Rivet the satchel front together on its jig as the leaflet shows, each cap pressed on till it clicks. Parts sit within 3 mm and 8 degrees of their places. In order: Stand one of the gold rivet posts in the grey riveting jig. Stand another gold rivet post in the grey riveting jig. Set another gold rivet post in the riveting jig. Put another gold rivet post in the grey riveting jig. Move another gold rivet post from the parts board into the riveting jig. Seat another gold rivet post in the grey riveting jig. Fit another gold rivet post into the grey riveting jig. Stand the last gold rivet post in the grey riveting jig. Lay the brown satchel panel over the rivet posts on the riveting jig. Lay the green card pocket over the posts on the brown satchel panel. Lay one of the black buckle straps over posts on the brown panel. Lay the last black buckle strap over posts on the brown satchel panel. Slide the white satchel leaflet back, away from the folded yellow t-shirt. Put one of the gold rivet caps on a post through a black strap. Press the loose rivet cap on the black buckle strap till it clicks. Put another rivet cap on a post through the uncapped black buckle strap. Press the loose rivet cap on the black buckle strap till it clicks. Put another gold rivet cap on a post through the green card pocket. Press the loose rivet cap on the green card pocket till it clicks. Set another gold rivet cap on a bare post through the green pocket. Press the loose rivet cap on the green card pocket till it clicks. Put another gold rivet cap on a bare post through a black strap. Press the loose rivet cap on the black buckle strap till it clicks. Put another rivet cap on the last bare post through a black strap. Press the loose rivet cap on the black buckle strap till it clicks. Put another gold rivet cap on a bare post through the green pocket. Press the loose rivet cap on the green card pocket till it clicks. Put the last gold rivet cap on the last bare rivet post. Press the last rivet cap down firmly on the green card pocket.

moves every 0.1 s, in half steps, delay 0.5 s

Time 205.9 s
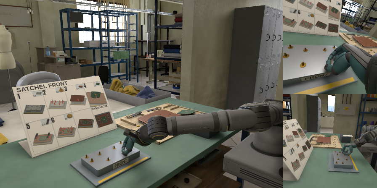C513 R484605434447585499487493599000t515532590i516545592m505537557e593561413

Rm500500501
Rt500498500i500503500m500500502
Rt500495500i499507500m500499503
Rt500494500i499507500m500499503
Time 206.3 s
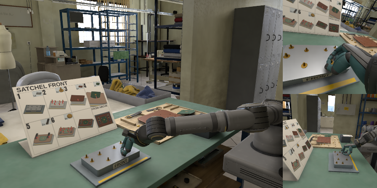C513 R483605434447585499487493599000t515533590i516544591m505537557e592562414

Rt500495501m500499503
Rm500500502
hold
Rm500501501
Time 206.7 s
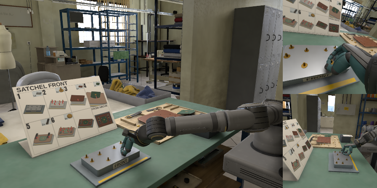C513 R483605434447585499487493599000t515532590i516546591m505536558e592562414

R500494502
R500486502
R512478503
R530474506
R544476505
R542482505
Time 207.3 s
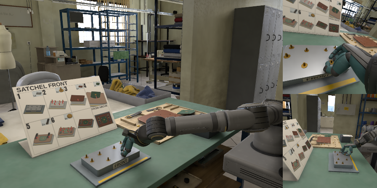C513 R483605434447585499487493599004t515527591i515552591m505536562e592562414

R530490504
hold
hold
hold
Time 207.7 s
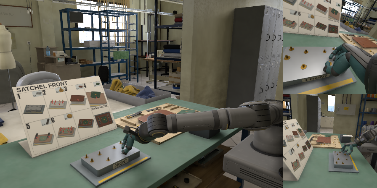C513 R485602434447585499487493599005t515526591i515552591m505536562e594559412

R498498504502492496500
R498498504505484492500
R494496506509474487500
R494494504511468483500
